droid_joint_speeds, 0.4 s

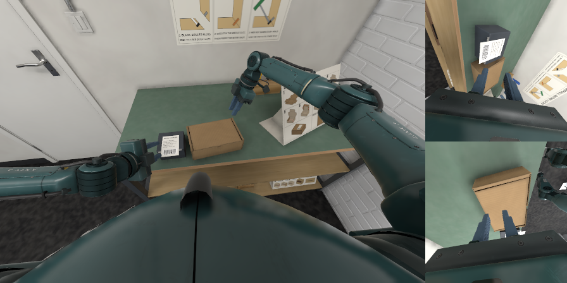R joints 78 22 -78 51 95 -82 -73, 603 -137 175, -5 33 -94, -99 -17 -1, 28. L joints 79 65 -114 142 3 -59 12, 404 168 179, 75 -26 -61, 64 4 77, 35. Torso joints 464. Base. Head -4 51. Camera 104 -6 585, 62 -5 -78, -8 -100 0

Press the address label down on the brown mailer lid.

[0.00, 0.00, 0.00, 0.00, 0.00, 0.00, 0.00, 0.75, -0.30, -0.07, -0.04, -0.14, -0.59, -0.03, 0.19, 0.68, 0.000, 0.000, 0.000, 0.000, 0.00, 0.00]
